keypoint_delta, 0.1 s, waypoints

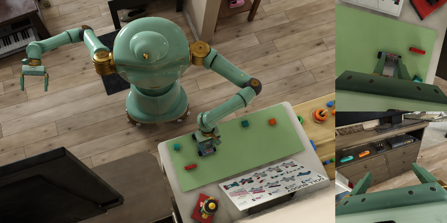R -722 1480 682, -2 36 -93, -99 -10 -1, 110. L 196 1524 376, 13 92 -37, -95 1 -32, 31. Base. Camera 1635, -1 94 35, 100 1 0

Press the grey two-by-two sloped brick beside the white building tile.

R500500499499499500499499501 L501500500528499509470499489 B500499500
